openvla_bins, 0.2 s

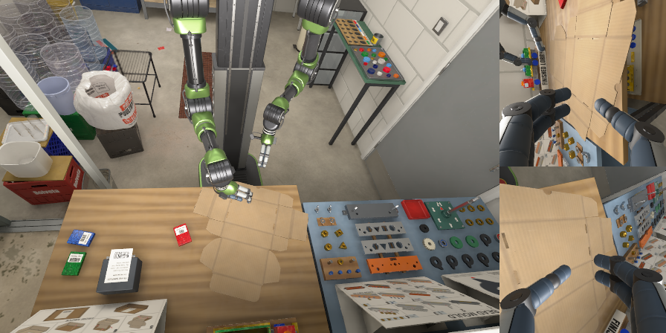R -24 131 992, 58 47 66, 79 -13 -60, 29, tips 0 -24 146, 12 23 147, -12 23 147. L 56 -12 1120, -22 98 3, 0 -3 100, 30, tips 0 24 146, 12 -23 146, -12 -23 146. Base. Camera 1853, 12 -55 -82

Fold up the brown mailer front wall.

128 128 128 128 128 128 60 128 128 128 128 128 128 128 128 128 128 128 128 128 128 128 60 128 128 128 128 128 128 128 128 128 147 145 121
